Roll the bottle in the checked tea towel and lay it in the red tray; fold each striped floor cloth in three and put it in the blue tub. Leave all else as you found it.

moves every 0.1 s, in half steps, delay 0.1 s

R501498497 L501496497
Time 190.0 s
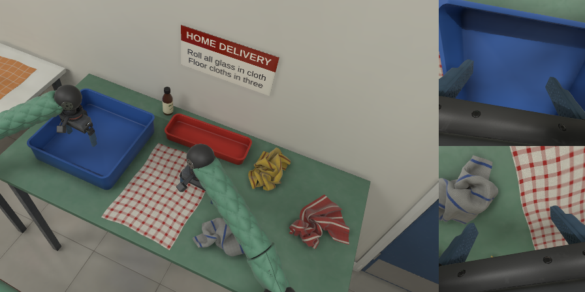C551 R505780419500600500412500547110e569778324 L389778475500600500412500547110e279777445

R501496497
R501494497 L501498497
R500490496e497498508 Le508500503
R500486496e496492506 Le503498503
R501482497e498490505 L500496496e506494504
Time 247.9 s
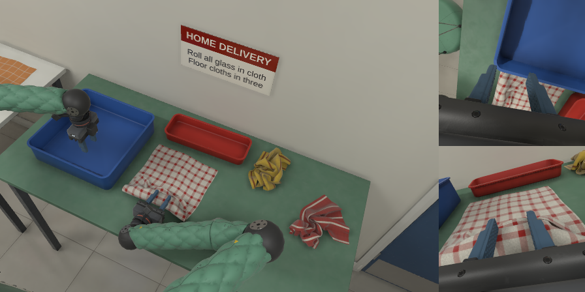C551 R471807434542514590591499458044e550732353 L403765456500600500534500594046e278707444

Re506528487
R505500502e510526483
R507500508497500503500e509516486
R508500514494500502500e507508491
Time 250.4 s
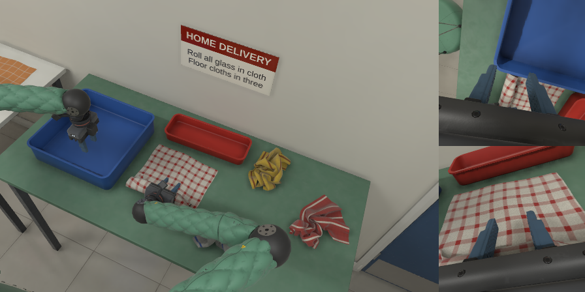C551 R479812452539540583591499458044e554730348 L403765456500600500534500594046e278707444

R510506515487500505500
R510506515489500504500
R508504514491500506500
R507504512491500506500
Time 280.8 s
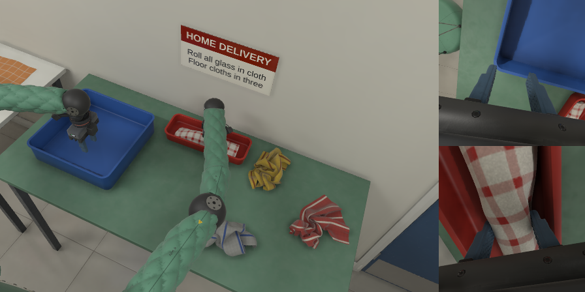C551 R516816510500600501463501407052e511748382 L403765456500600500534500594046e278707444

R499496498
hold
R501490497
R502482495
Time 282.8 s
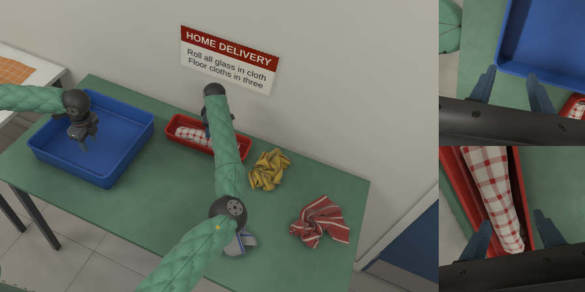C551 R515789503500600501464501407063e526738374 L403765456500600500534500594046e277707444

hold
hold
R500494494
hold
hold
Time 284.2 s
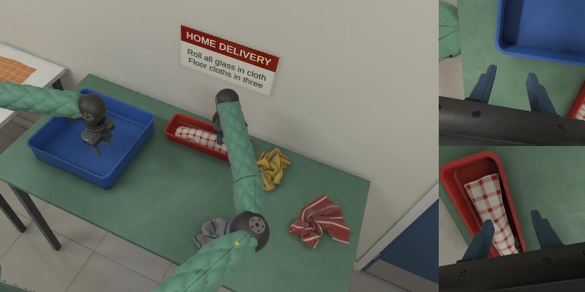C551 R529782487501600502460502408056e544737359 L419766451499600500549501587046e293705450

R562472418498506501500e548492442 L581506472500526500500
R562476418498506501495e546492441 L582506474500524500500
R565478414500506500500 L588508472499524498500
R562484413500506500500 L590510471499524498500e602510518
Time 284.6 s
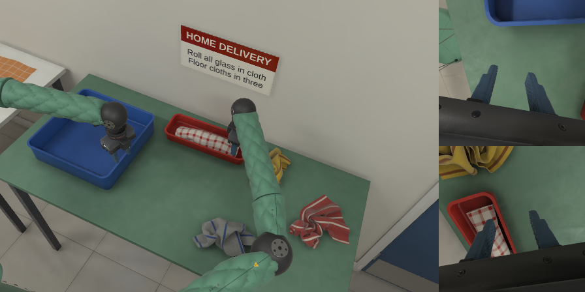C551 R542777470500600501457501410051e557736343 L436767446499600500564500577043e311705456

R560490416498506501500 L588510472502526499500e602506514
R556494418498504501497 L588508472502526499500
R554496414498504501500 L590510471500528500500
R555498412498506501500 L592510472499530498500
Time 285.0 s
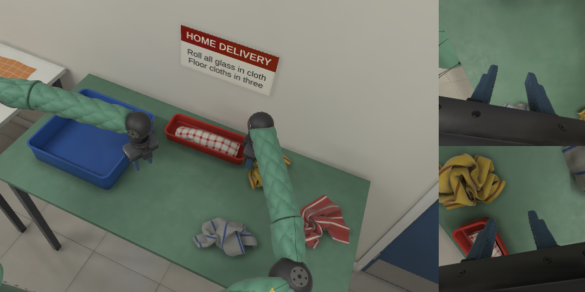C551 R555775452501600501453501412048e567736325 L456770440499600500578500563043e331706458

R556498407500506500500 L597512473499532498500e609514498
R554500403500506500500 L601514473502532499500
R553500404498506501500 L603514472502532499500
R553502404498506501497e520498421 L604518470499532498500
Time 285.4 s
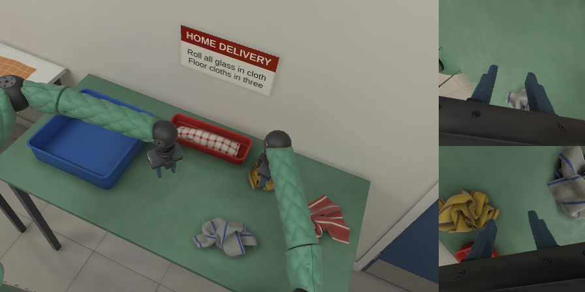C551 R568776432500600501449501414048e575737305 L477773434499600500590501543043e354708458

R550502407500504500500 L601518473499532498500
R549502406500506500500 L601520473501532497500e614520472
R545504407498506501500 L600522471501532497500
R544504410498506501500e508496432 L599522472502532499500
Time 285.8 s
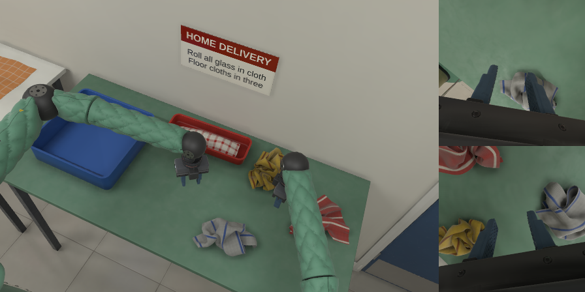C551 R579777412500600501446501416045e579736285 L500778428499600500598501521043e376711454

R539504418500506500500e505492436 L594526472502532499500
R535508424500506500497e503494441 L588530472501532497500
R530510434 L580536473499530498500
R528508440498504501500 L576540474499526498500
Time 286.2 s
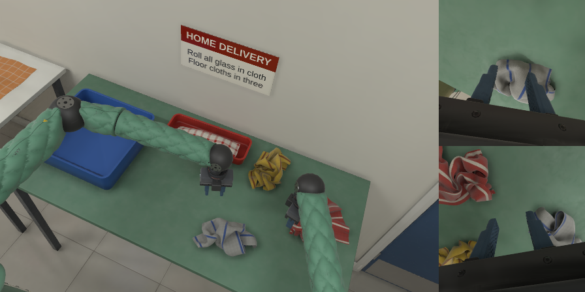C551 R588779394500600501442500418042e581734267 L521784422499600500600501496043e397715446

R524514446498504501500 L570550475501522497500
R521522451500504500500 L563564475502518499500
R516524459 L553568477502516499500e575548449
R513522467500502500500 L543566479501514497500e562548454
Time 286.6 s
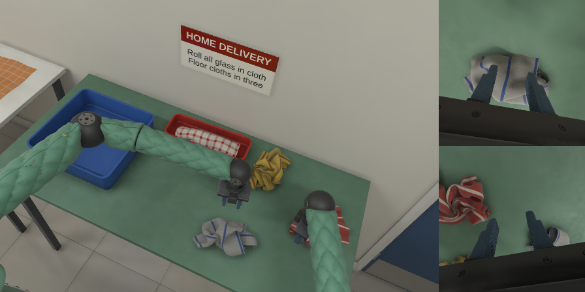C551 R594783382499600500440500420042e580733256 L537795416499600500598501479043e413724437

R505514479500502500500 L527544487501508497500e546534465
R502506488 L516530492499506498500e536530471
R498500494 L506510498
hold
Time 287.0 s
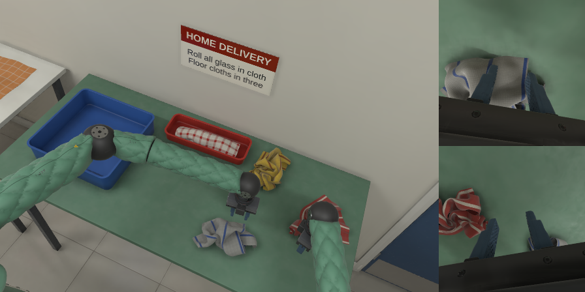C551 R597788377499600500439500421042e580733251 L545807413500600500596500472043e420729431

hold
hold
hold
hold
R496496501 L496496500
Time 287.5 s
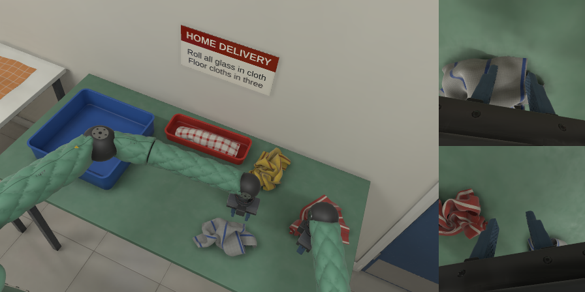C551 R597788376499600500439500421042e580733250 L545807412500600500596500471043e421730431

R494496502 L494496500
R494496502 L494496500
hold
hold
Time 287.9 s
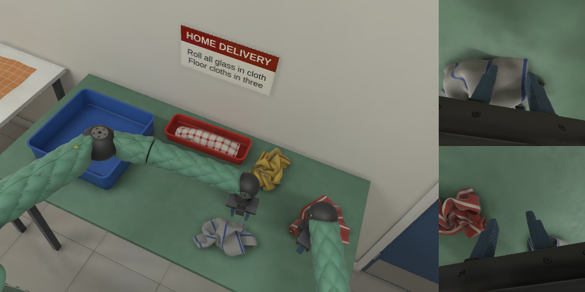C551 R596788377499600500439500421042e580733251 L545807413500600500596500471043e420730431

L497508497500498500500
L498520494501494502500
L498532494501490502500
L500538494502488499500
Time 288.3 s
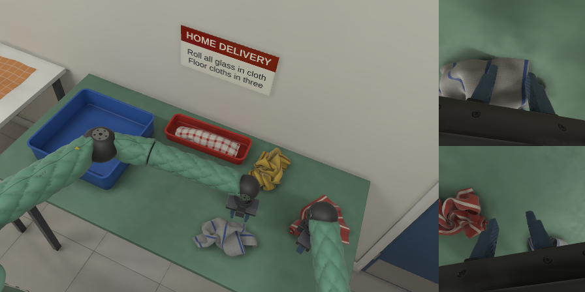C551 R596788377499600500439500421042e580733251 L545810412499600500597501474043e420731431

L498536494502490499500
L496528495500492500500
L497524497
L497520499
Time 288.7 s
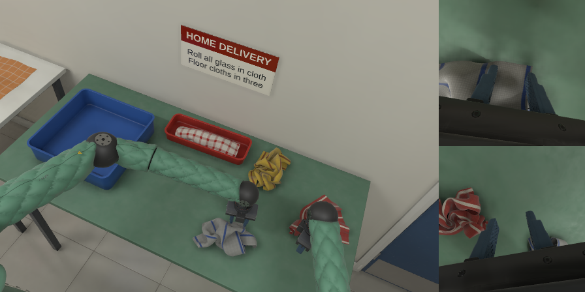C551 R596788377499600500439500421042e580733251 L545818411499600500598501481043e421736429

L497516499e517516483
L498512501
L498506501
hold
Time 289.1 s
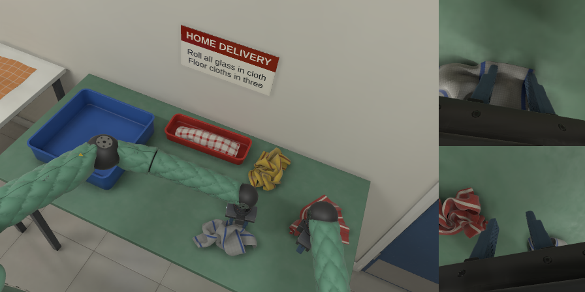C551 R596788377499600500439500421042e580733251 L545822411499600500598501481043e422738429

hold
L496502500500498500493
L493502498
L491502499
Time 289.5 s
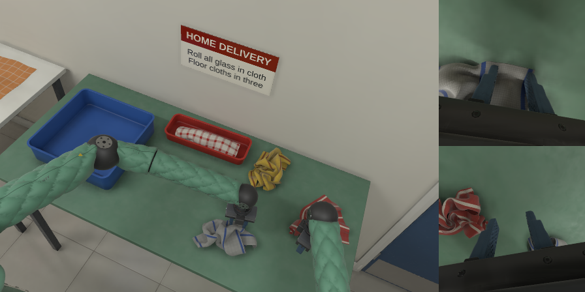C551 R596788377499600500439500421042e580733251 L545822411500600500598500482036e422738429

L492502501500500500493
L492502501
L492502501500500500493
hold
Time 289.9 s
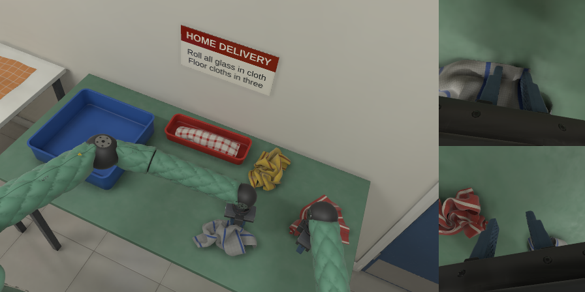C551 R596788377499600500439500421042e580733251 L544822411500600500598500482022e421738429

L493502498500500500493
L491502499
L492502501500500500494
L492502501
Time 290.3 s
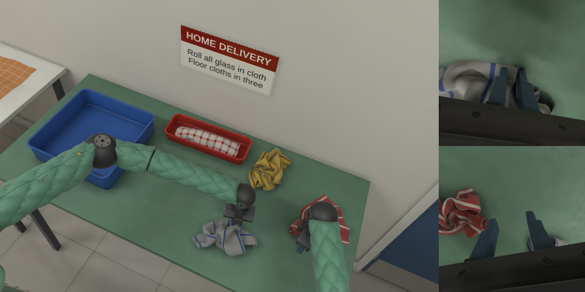C551 R596788377499600500439500421042e580733251 L543822412500600500598500482008e420738430

L491502499500500500497
hold
L493502498501500502497
hold
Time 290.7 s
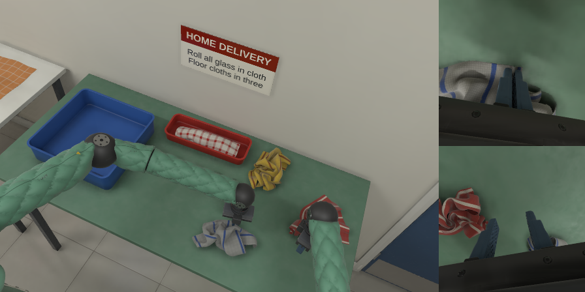C551 R596788377499600500439500421042e580733251 L543822412500600500598500482002e419738430

hold
L496502500500500500504
hold
hold
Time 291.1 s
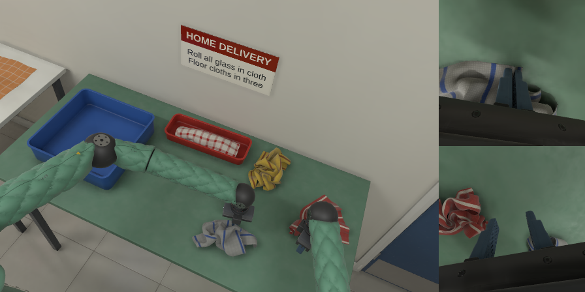C551 R596788377499600500439500421042e580733251 L542822412499600500598501482003e420738430

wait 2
R492498501500498500500 L494494500500496500500
R486502503500496500500 L494486502500492500500
R476506510499490498500 L493468505502486499500
R468510512499484498500 L490454506502480499500
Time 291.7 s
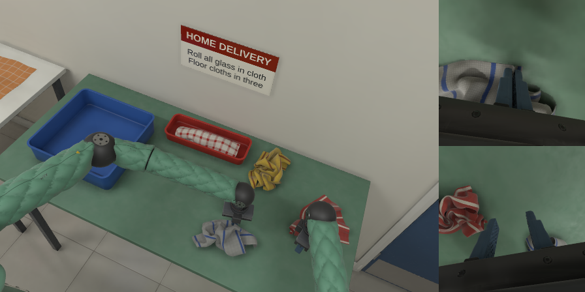C551 R595789378499600500441500419042e580733251 L542821412499600500599501486003e419738431

R462512513500478500500 L486446508500474500500e501480502
R460514514500478500500 L483450511498468501500e499480503
R460514514500480500500 L483456511500466500500
R463512515500482500500 L480468510500466500500
